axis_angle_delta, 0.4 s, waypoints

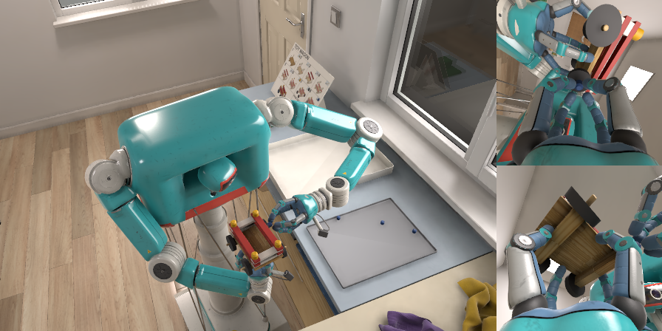R 384 -1 363, 0 0 100, -100 0 0, 93, tips 0 -53 123, 39 0 123, 0 53 123, -41 0 124. L 342 81 366, 0 -100 0, 92 1 39, 19, tips 0 16 122, 16 0 122, 0 -16 122, -16 0 122. Base. Camera 919 -254 1203, -66 31 -68, 48 88 -6

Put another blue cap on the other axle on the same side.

right position: 0.0 0.0 0.1; gripper: 7.8; thumb: 0.0 4.1 -0.9; index: -4.9 0.4 -2.9; middle: 0.0 -5.5 -2.0; ring: 4.9 0.4 -3.0
left position: -0.3 9.3 -4.4; rotation: 0.98 -0.15 -0.16 13.8; gripper: 2.5; thumb: 0.0 0.3 0.1; index: 0.3 0.0 0.1; middle: 0.0 -0.3 0.1; ring: -0.3 0.0 0.1
base: 0.0 0.0 0.0
